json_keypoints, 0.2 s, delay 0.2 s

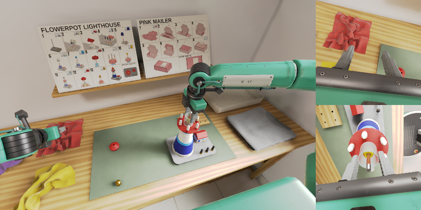R 498 -267 1087, 0 0 -100, -100 0 0, 43. L 599 328 1047, 74 6 -67, 8 -100 0, 61. Base. Head -15 44. Camera 135 -21 1554, 70 -18 -69, -26 -97 0
{"right": {"points": [498.6, -266.3, 1206.7, 529.9, -266.6, 1086.6, 467.0, -266.5, 1086.7]}, "left": {"points": [510.9, 320.6, 1127.6, 602.7, 287.9, 1046.7, 595.9, 368.5, 1046.8]}, "base": [0.0, 0.0, 0.000], "head": [-0.259, 0.763]}

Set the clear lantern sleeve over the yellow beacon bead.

{"right": {"points": [498.8, -266.6, 1205.0, 536.0, -266.8, 1084.9, 461.1, -266.6, 1085.1]}, "left": {"points": [511.0, 320.7, 1127.6, 602.8, 287.9, 1046.8, 595.9, 368.5, 1046.9]}}
